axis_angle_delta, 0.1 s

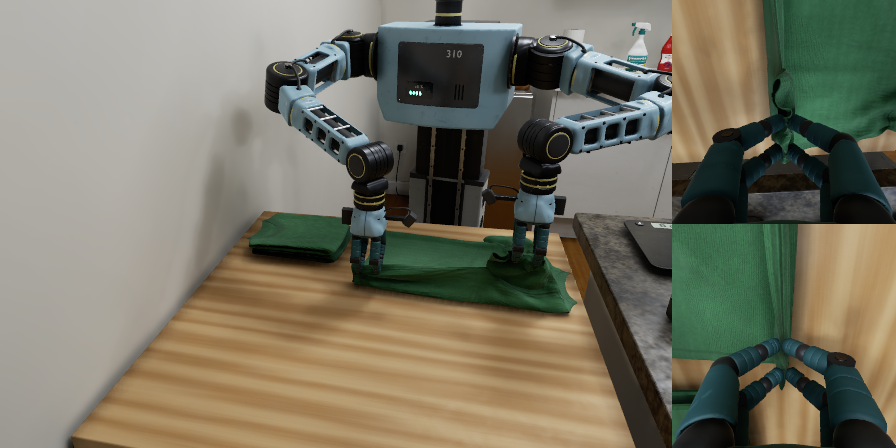R 491 -26 900, 0 0 -100, 99 16 0, 0, tips 18 -10 129, 19 6 128, -19 8 129, -19 -8 129. L 435 264 954, 0 0 -100, -99 -11 0, 0, tips 18 9 129, 19 -6 128, -19 -8 128, -19 9 129. Base. Camera 1348 293 1425, -82 -37 -43, -41 91 -2

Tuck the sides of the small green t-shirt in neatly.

right position: -0.8 -0.3 -0.2; rotation: -0.11 0.11 -0.99 0.5; thumb: 0.0 1.4 -0.7; index: 0.0 -2.0 -1.1; middle: 0.0 -2.2 -1.2; ring: 0.0 2.2 -1.2
left position: -2.8 -0.4 -0.7; rotation: -0.01 0.01 -1.00 5.0; thumb: 0.0 -1.4 -0.7; index: 0.0 1.9 -1.1; middle: 0.0 2.1 -1.1; ring: 0.0 -2.3 -1.3
base: 0.0 0.0 0.0
